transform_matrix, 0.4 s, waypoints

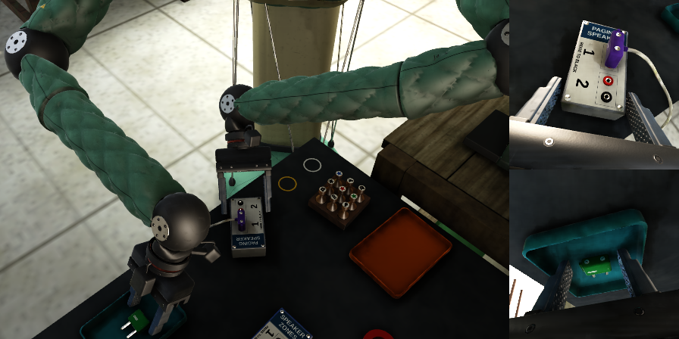R 910 -182 841, 38 -32 -87, 65 76 0, 56. L 668 -43 843, 77 16 -61, 20 -98 0, 77. Camera 1179 46 1581, -64 -9 -77, -14 99 0
right matrix: -0.662 0.647 0.378 0.910 0.560 0.763 -0.325 -0.182 -0.498 -0.003 -0.867 0.841; gripper: 0.056
left matrix: 0.601 0.199 0.774 0.668 0.118 -0.980 0.160 -0.043 0.790 -0.005 -0.613 0.843; gripper: 0.077

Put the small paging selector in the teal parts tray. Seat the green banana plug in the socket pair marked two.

right matrix: -0.663 0.647 0.377 0.910 0.560 0.763 -0.323 -0.182 -0.496 -0.003 -0.868 0.842; gripper: 0.016
left matrix: 0.602 0.199 0.773 0.668 0.119 -0.980 0.160 -0.043 0.790 -0.005 -0.614 0.843; gripper: 0.037
